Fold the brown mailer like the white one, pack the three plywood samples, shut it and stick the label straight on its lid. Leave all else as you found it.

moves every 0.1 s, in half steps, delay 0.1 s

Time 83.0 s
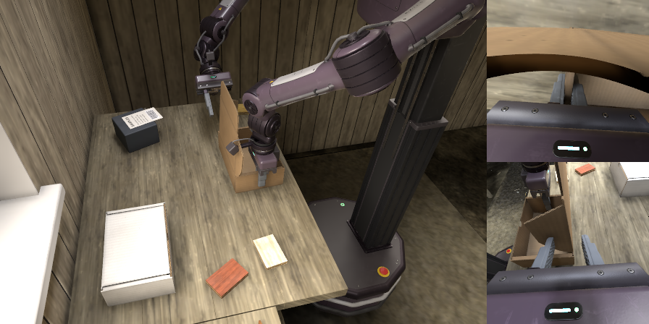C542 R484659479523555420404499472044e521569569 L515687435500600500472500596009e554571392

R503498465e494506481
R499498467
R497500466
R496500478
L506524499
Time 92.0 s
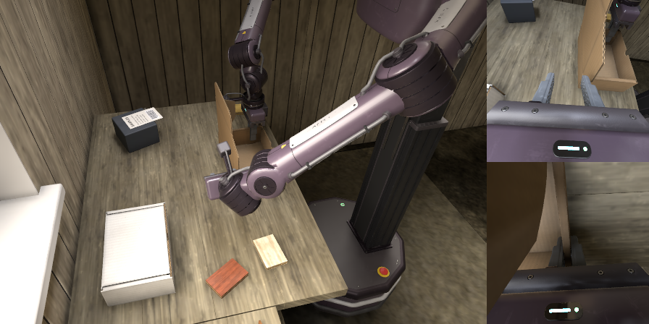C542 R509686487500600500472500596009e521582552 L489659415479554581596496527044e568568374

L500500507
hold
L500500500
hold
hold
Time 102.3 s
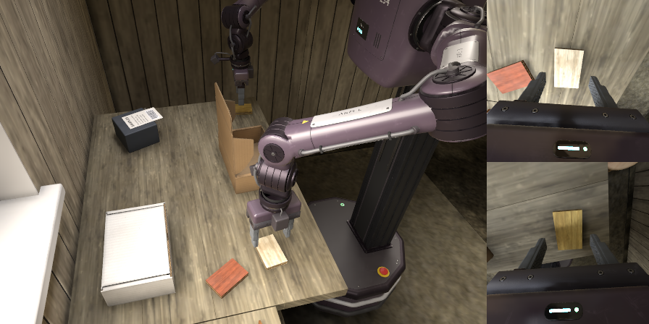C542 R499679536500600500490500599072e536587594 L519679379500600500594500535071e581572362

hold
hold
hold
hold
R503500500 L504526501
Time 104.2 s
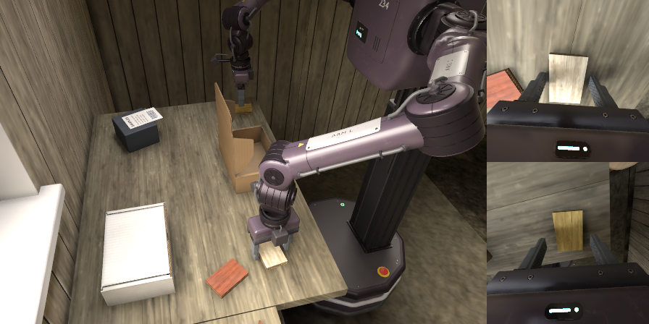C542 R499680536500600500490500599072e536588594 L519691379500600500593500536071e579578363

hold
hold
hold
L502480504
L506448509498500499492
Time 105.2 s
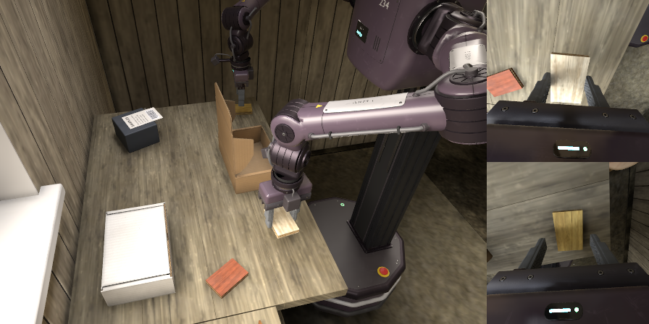C542 R499680536500600500490500599072e536588595 L526672391499600500594501535054e585571360

L531476604501504498500
L525484609500504500500e446492527
L519488610500504500500e435492535
L512490610e428496544
L505494612501502498500e419498557
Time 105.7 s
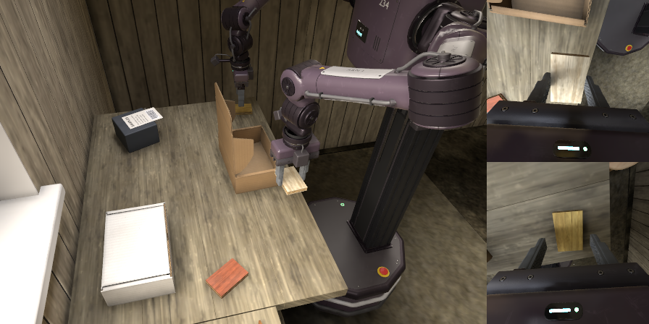C542 R499680536500600500490500599072e536588594 L533667420500600499595500532054e575568365

L490496609501504498500
L469500604502504501500
L449502594502504501500
L433504585
L421512571
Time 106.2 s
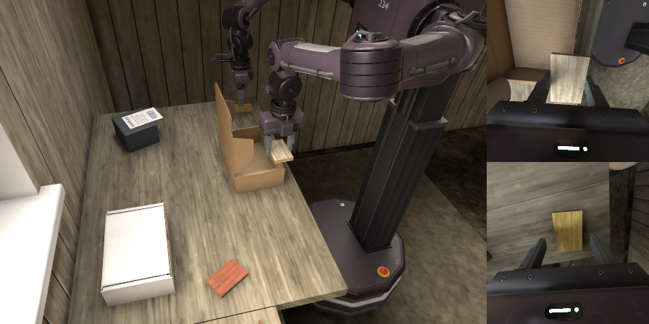C542 R499680536500600500490500599072e536589595 L525667449501600500596500529054e554569384

L413522556e454514580
L428520534e469510564
L466510513
hold
hold
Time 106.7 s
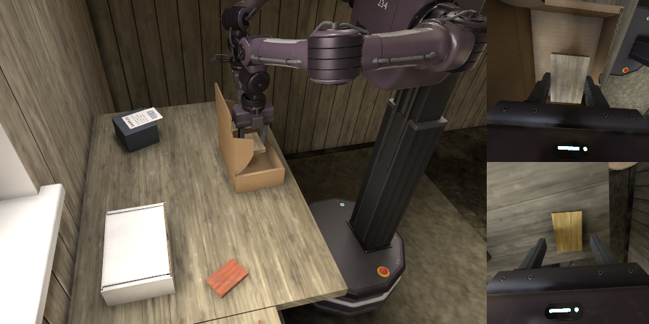C542 R498680536500600500490500599072e536589594 L509671460501600500596499529054e544572402

hold
L501498498
L500504500
L501530498500502500500
L504558495
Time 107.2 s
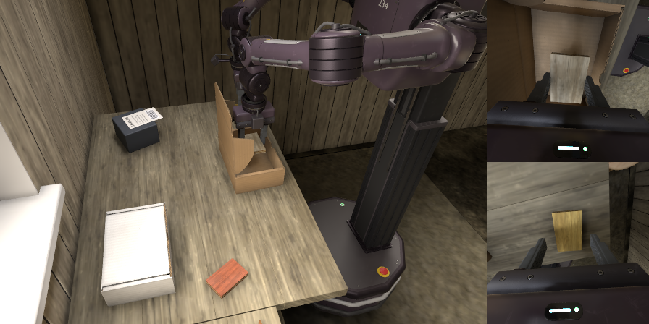C542 R499680536500600500490500599072e536589594 L509672460500600500596500529054e544573402

L504570495
L502566497
L503554500
L503538500
L503518500
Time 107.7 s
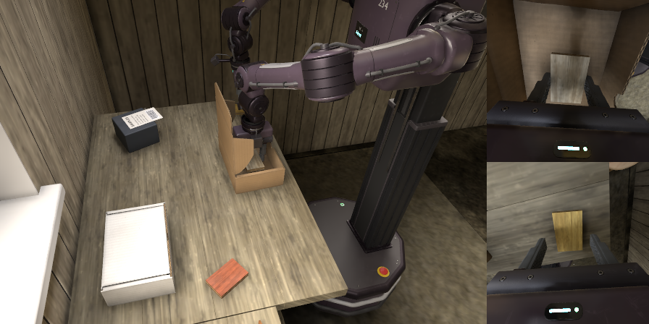C542 R499680536500600500490500599072e536589594 L509689459501600500596499528054e543583404

L503504500
hold
hold
L501498498500500500518
hold
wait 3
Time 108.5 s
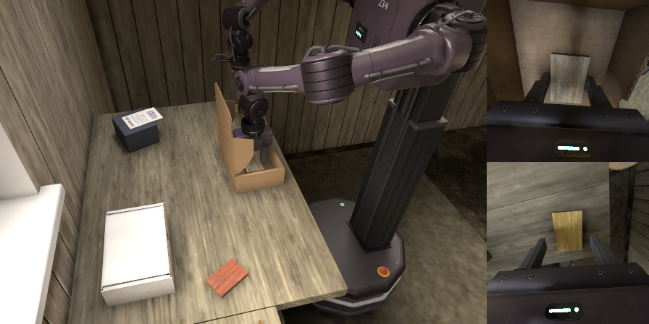C542 R499680536500600500490500599072e536589594 L509691459500600500596500528066e543584405

hold
L504480498e498482503
L504446498e500464493
L504418498
L510402497
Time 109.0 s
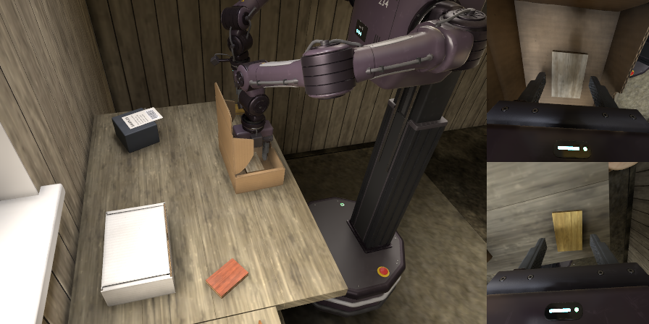C542 R499680536500600500490500599072e536588594 L509685459500600500596500528072e543580404

L532412483
L569446463
L590474444500504500500e540480430
L589490428500512500500e551484423
L574494415500520500500e559488425
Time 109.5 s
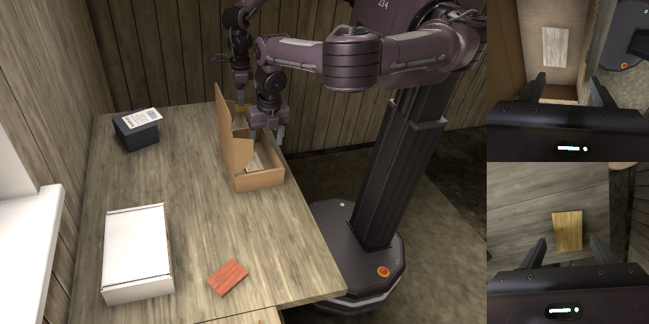C542 R499680536500600500490500599072e536588594 L521667452500600500596500527072e550570390

L558498406498528499500e568488423
L531498399498534499500e571490433
L503500394501534498500e571490443
R502512501 L479502393501534498500
R502538501500502503500 L458502398500534500500
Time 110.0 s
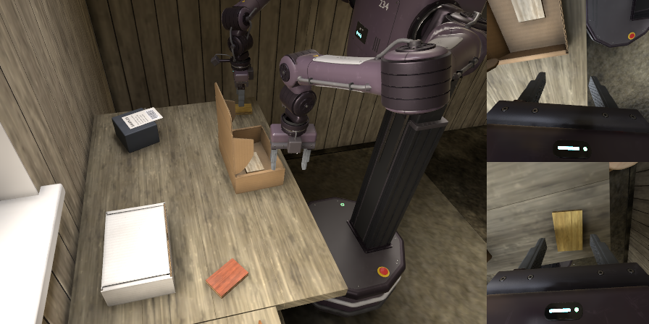C542 R499680536500600500490500599072e536589595 L532667426500600500600500501072e569566370

R503554502 L447502403498532499500
R502548501500502500500 L442502406497532500500
R502532501 L441504408499532502500
R502514501 L441504408500532500500e487494508
L442508406500532500500e478494514
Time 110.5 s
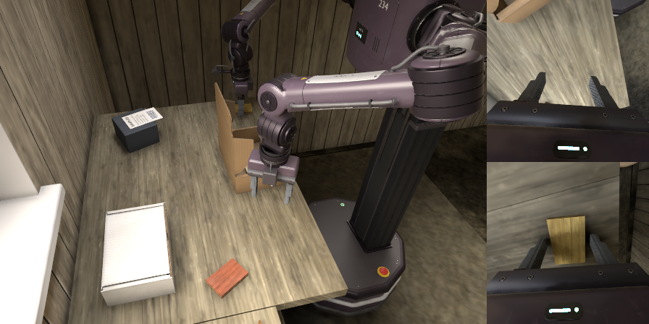C542 R499691536500600500491500600072e536593593 L517668400500600500596500471072e575566366

R503498500 L445510406499534502500e475510514
L449520406499534502500e473530513
L448530408499534502500e463544520
L448538411499534502500e452544532
L449544414499532502500e442554542
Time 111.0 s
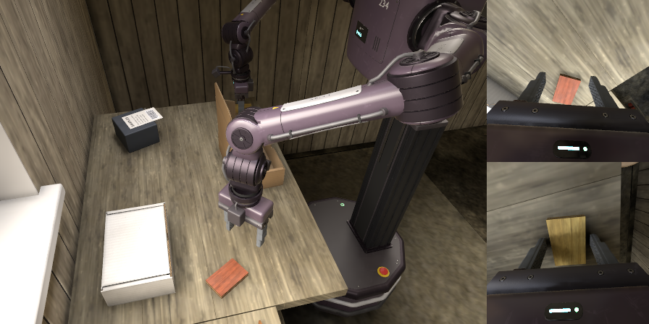C542 R499691536500600500491500600072e536592593 L502673374500600500582500443072e569570369

L462534436499524502500e449550540
L484516471499512502500
hold
hold
hold
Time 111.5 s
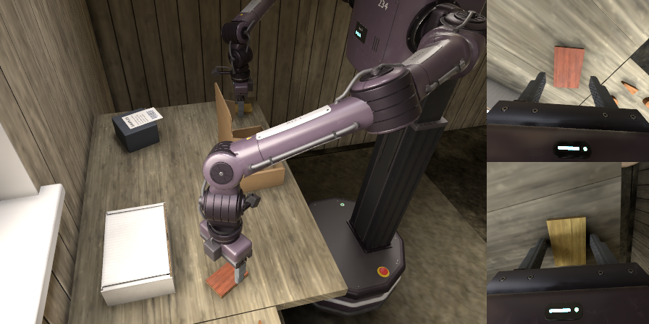C542 R499692536500600500491500600072e536593593 L493680360500600500570500429072e561578376

hold
R500500500500500500477
hold
hold
hold
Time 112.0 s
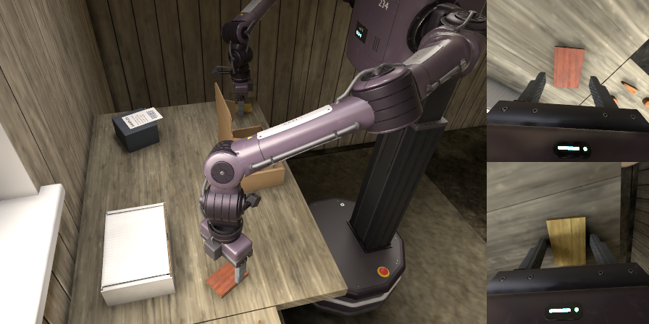C542 R499692536500600500491500600072e536593593 L493680360500600500571500429072e561578376

hold
R503498500
R503492500
R505462496500494500492
R508430489500486500500
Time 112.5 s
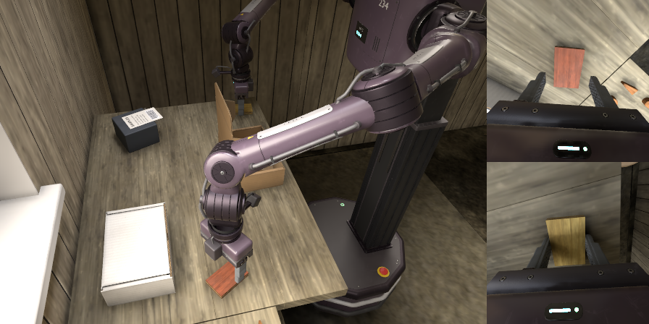C542 R499691536500600500491500600054e536592593 L493680360500600500571500429072e561578376

R518414468500468500500e488472496
R529414447500450500500e473464483
R535434431500438500500e457460464
R538458424500434500500e447458447
R539474419500434500500e444458437
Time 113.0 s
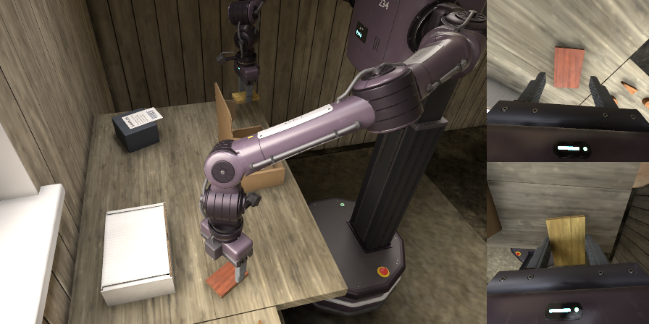C542 R504671525499600500456500590054e532584591 L493680360500600500571500429072e561578376

R539482415500434500500e442452423 Le493502507
R539490412500434500500e444452410
R537492411500434500500e450466405
R530494411500434500500e459486404
R523496410500436500500e465492408
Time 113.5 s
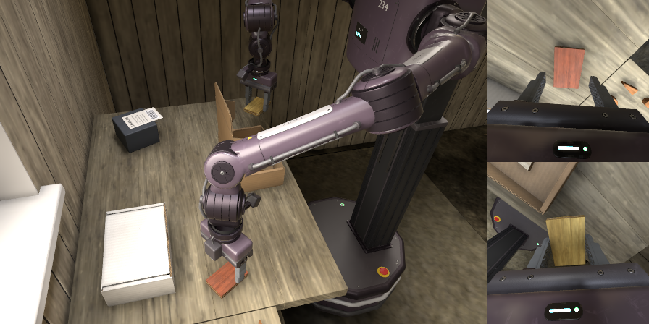C542 R514667502500600500411499546054e517572570 L493680360500600500571500429072e561578376

R514500416500436500500e474496410
R505500417498436499500e482492413
R497502412498440499500e488496407
R486506403499450502500
R469516403499468502500
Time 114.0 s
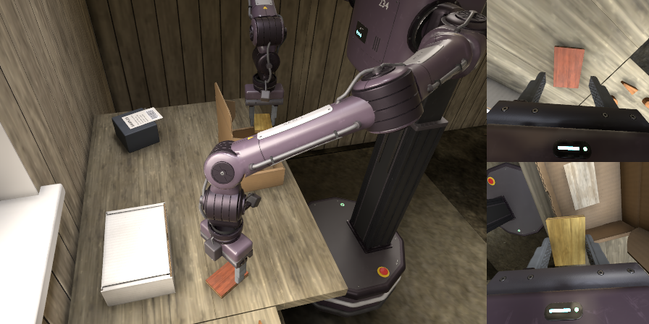C542 R516667477500600500401500487054e510570545 L493680360500600500571500429072e561578376

R456522411500484500500
R469516448
R491504486
hold
hold
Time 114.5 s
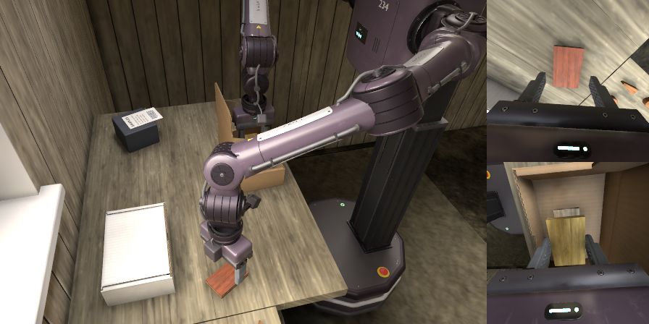C542 R509671458500600501404500472054e511573527 L493680360500600500571500429072e561578376

hold
hold
R500498503
R501498506
hold
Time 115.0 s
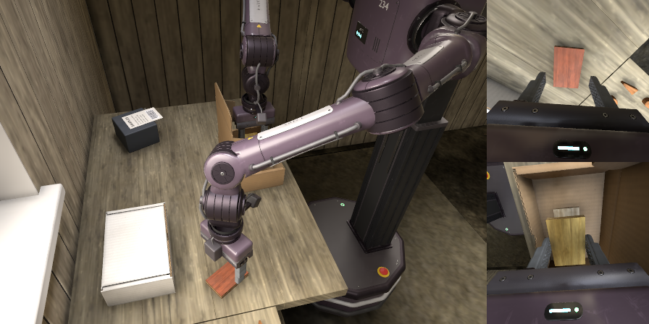C542 R509671459500600500404500472054e511573527 L493680360500600500571500429072e561578376

hold
hold
hold
R503526502
R503554502
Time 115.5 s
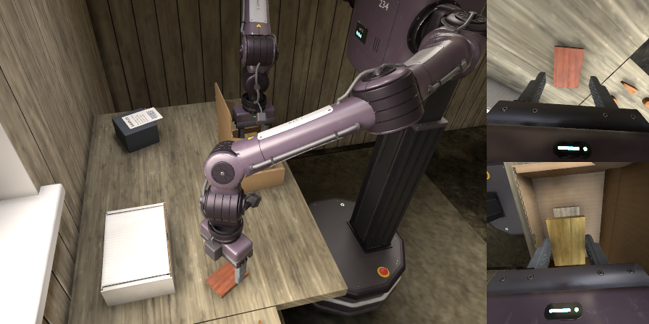C542 R509671459500600500404500472054e511573527 L493680360500600500571500429072e561578376

R503562502
R502556501e503532485
R502544501e504524488
R500530503e503518492
R502514504e502510494
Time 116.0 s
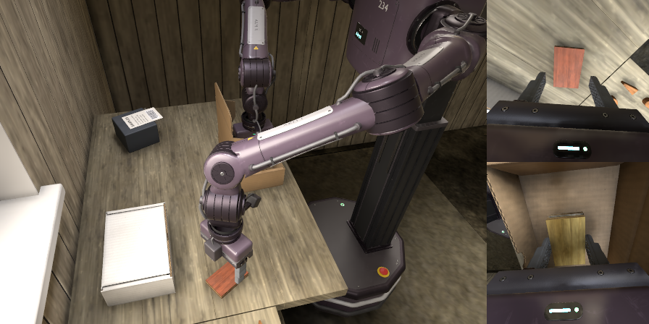C542 R509686459500600500404500472054e511581524 L493680360500600500571500429072e561578376

Re501504498
hold
hold
hold
R502498501
R502498501499500502518
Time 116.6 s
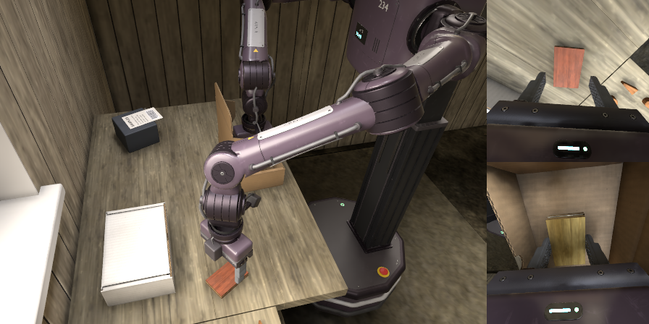C542 R509688459500600500404500472054e511582524 L493680360500600500571500429072e561578376

hold
hold
hold
hold
hold
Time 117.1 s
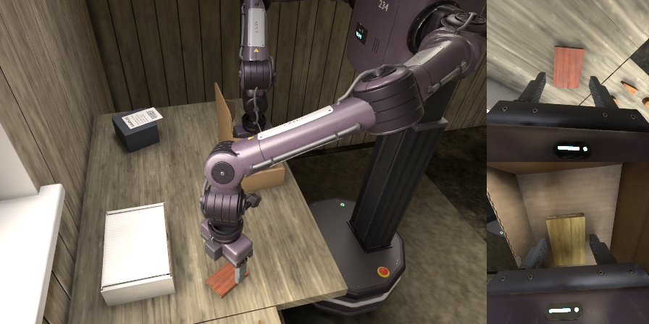C542 R509688459499600500404499472072e511582524 L493680360500600500571500429072e561578376

R500480503
R502446504
R507420510
R516412522e497446528
R528428547 L504510505
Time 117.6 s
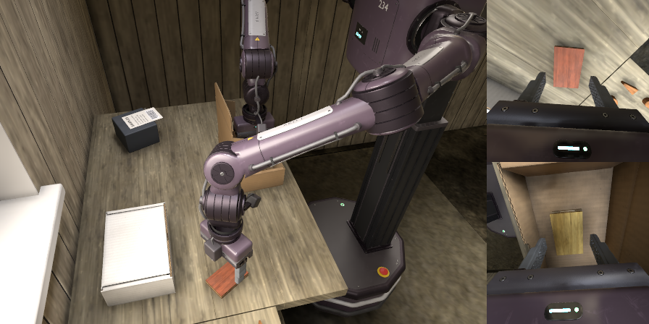C542 R509678460499600500404499472072e510576527 L493680360500600500571500429072e561578376

R537458579 L505536506
R534482603 L505552506
R520492613 L502548504
R501498612 L502532504500500500500
R483502609e524494604 L503512502
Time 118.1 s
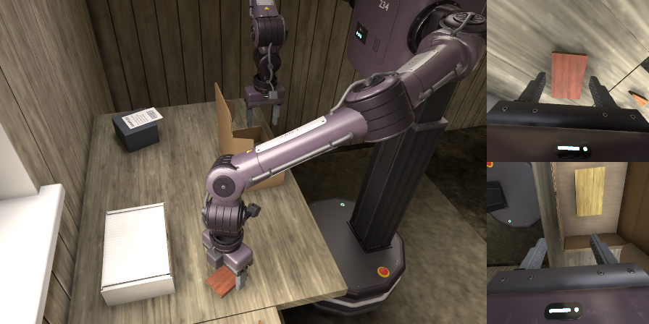C542 R517667481499600500404499472072e511569549 L494689361500600500571500429072e559584378

R458508596e526494583
R428514572 L503498502
R407510554501500498500
R399496541
R402474530
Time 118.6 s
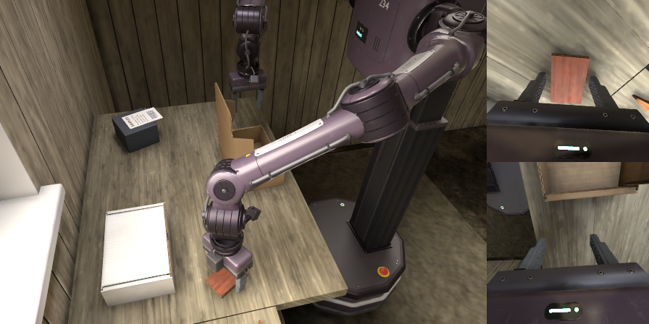C542 R502669504500600500404500472072e517569570 L494691361500600500571500429072e558586379

R412448520
R436446510e498472486
R472470502
R497492500
hold
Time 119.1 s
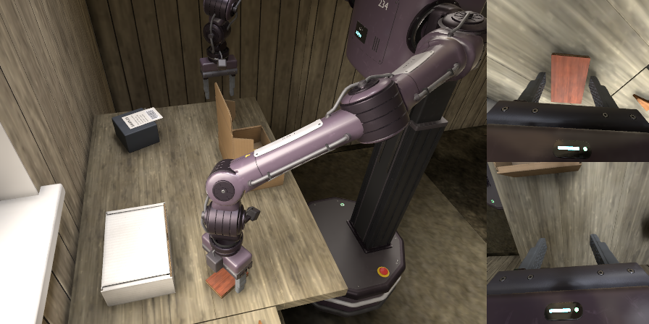C542 R482660509500600500404500472072e517564569 L494691361500600500571500429072e558586379

hold
hold
hold
L506498502
hold
hold
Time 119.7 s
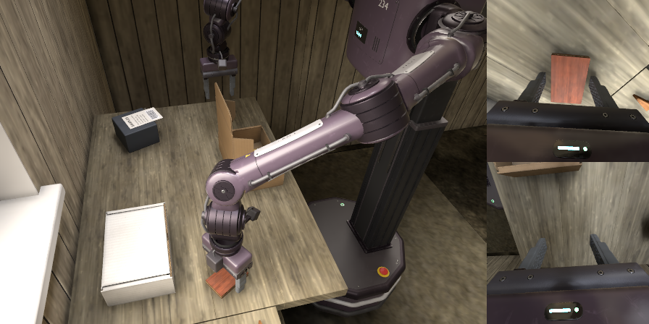C542 R482660509500600500404500472072e517564569 L494691361500600500571500429072e559585379

L503496502
hold
L503498502500498500477
hold
L503498502500500500500
hold
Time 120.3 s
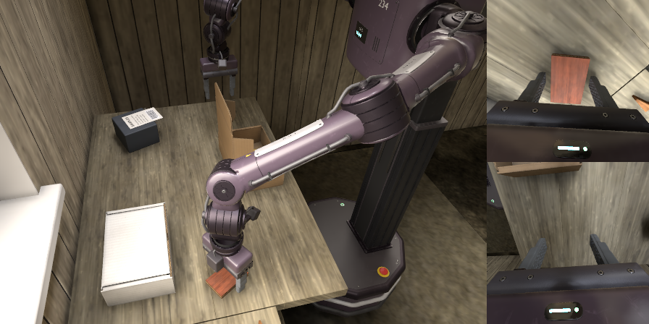C542 R482660509500600500404500472072e517564569 L494691361500600500571500430072e559585379

hold
hold
hold
hold
L505492504
L507464507500498500492
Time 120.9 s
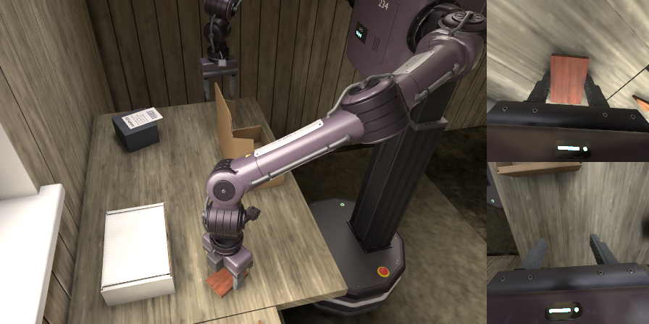C542 R482660509500600500404500472072e517564569 L494691361500600500571500430054e559585379

L512432514500492500500
L528422540500482500500
L544428566500476500500
L552438582500472500500
L553450590501468498500
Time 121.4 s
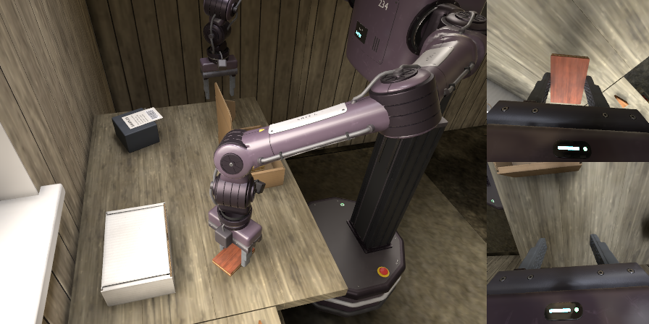C542 R482660509500600500404500472072e517564569 L499676369500600500579500438054e568575370

L555466594501468498500e526488484
L556478597501468498500e518496488
L560486598501466498500e509500494
L563492597501466498500e505500496
L567496595500468500500e494492505
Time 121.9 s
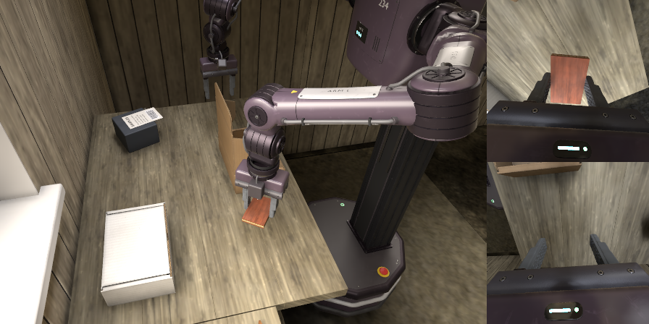C542 R482660509500600500404500472072e517563569 L514667395500600500594500465054e576572364

L565494594500468500500e486490509
L560492598501468498500
L555498601501468498500
L540498605501466498500e443490541
L520496608500466500500e426484558
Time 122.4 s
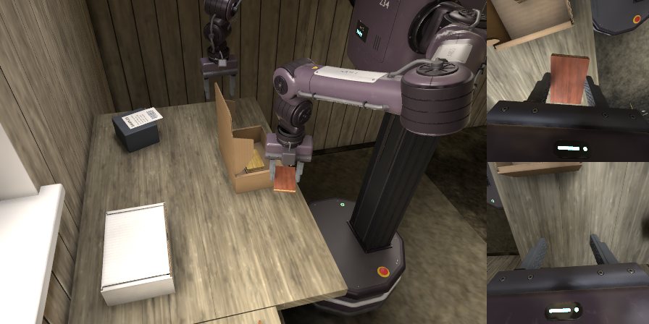C542 R482660509500600500404500472072e517564569 L531666421500600500600500494054e572572366

L491496605500466500500e422498567
L462500603503466500500e420498583
L442506591501472498500e426490592
L427506580500482500500e437500590
L416514565500490503500e450512582
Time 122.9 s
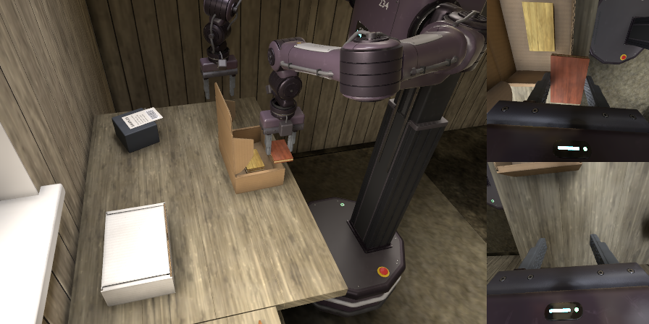C542 R482660509500600500404500472072e517564569 L525667449501600500597499525054e552569387

R503498500 L416522548
L445516525
hold
hold
hold
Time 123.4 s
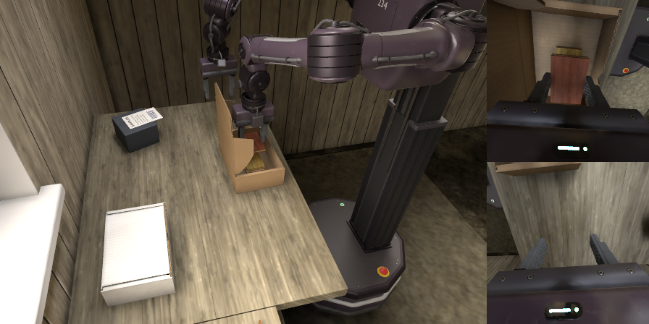C542 R482660509500600500404500472072e517564569 L509671460500600500596500529054e544572402

hold
hold
L501500498
L501500496
L501500496
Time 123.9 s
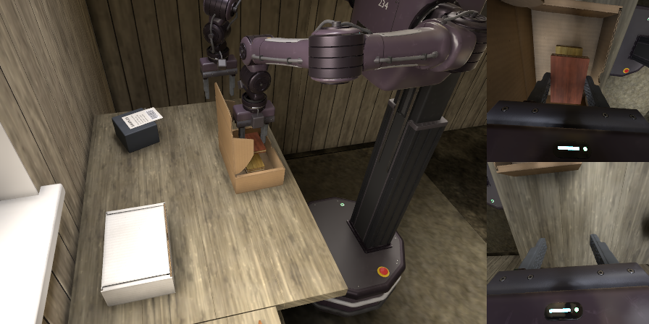C542 R482660509500600500404500472072e517564569 L509671460500600500596500529054e544572402

hold
hold
hold
L504532501
L504564501500502500500
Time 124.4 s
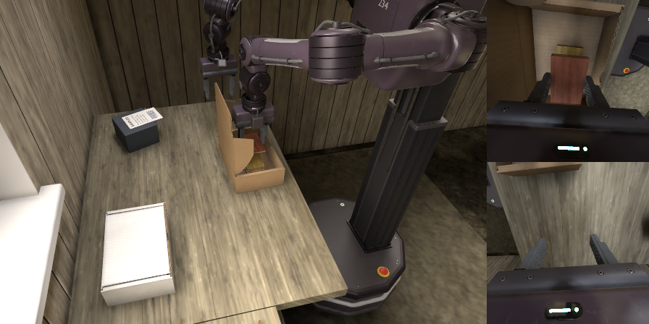C542 R482660509500600500404500472072e517564569 L508671460500600500596500529054e544572402

L504566501
L501546498
L503522500
L503506500
hold
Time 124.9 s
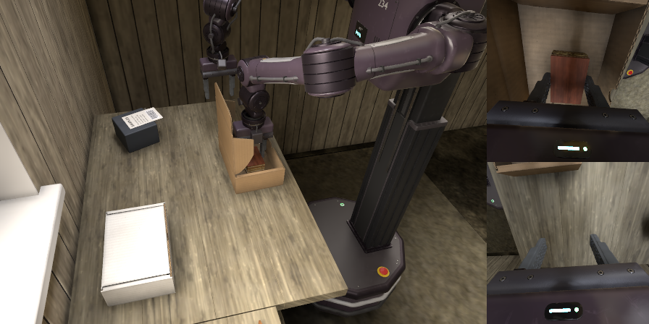C542 R482660509500600500404500472072e517564569 L509684460500600500596500528054e543580404

hold
R460504483484500495500 L502498497500500500518
R417508467465500490500 L502492497
R403512460459498488500 L501462498e500472497
R406514452461498489500 L504428498
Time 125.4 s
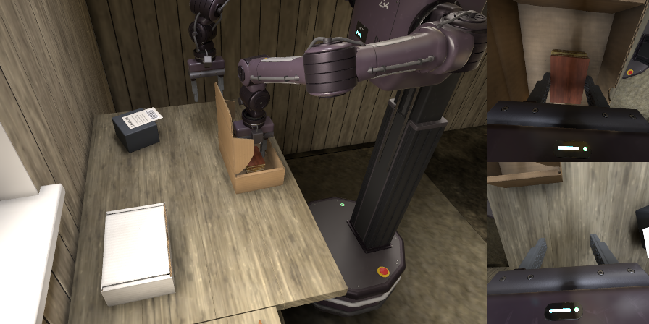C542 R470661505505599484404500472072e516567568 L509683460500600500596500528054e543580404

R420520440464500491500 L531422485500498500500
R440528427469500492500 L562434469
R476532414481500496500 L580458447500494500500
R507536401 L589480428500492500500
R521534399 L583492417501488498500
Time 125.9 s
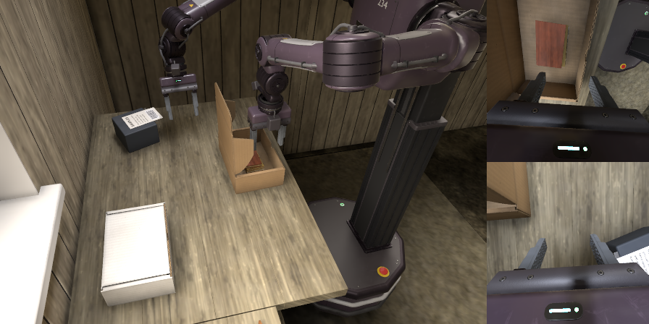C542 R454669486513590459404500471072e511578550 L522667451500600500595500531072e549569392

R523530400 L568496406501486498500e571494418
R521526406 L543506396498484499500e576496426
R523520413e505518425 L518512390498484499500e577502435
R523514423 L497498394500484500500e574500445
R523510430 L485474405500484500500e563488461
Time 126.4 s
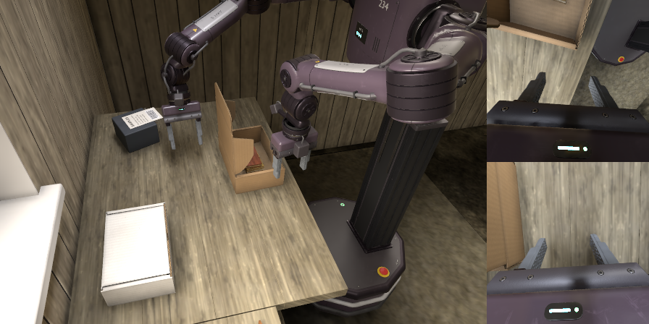C542 R459677460512591459404500471072e510585532 L533668424500600500590500544072e569569369

R527510436 L477440429498484499500e542476479
R528506441 L467410454499482502500e524450498
R519502467 L451400472497476508500e511434508
R507498493 L438402480495470514500e500438517
L429402488494470518500e492442524
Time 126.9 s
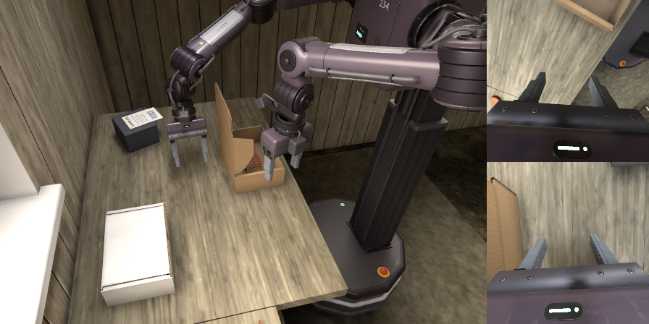C542 R464679446512591459404500472072e513588520 L523648408496600499579504561072e581559364

L428404497495474521500e493440527
L431408517495480524500e488446531
L435412542497486525500
L437420563496488522500e465450551
L438432576496490519500e458446566
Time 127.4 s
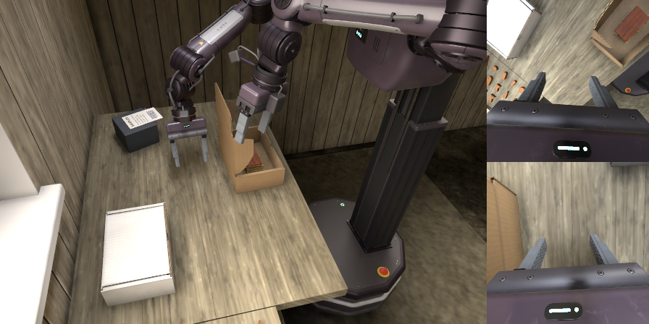C542 R464679446512591459404500471072e513588519 L504623412476597493563521575072e579544371

L440454583497494515500e447462570
L442476587499498509500e437482570
L449496584e435496569
L457510580e440504570
L462522576
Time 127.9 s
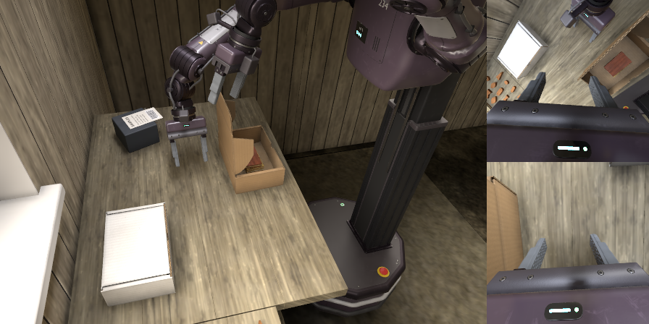C542 R464679446512590459404500471072e513588519 L488615435468594490558528577072e565535390

L468526571
L483516544
L497504515
hold
hold
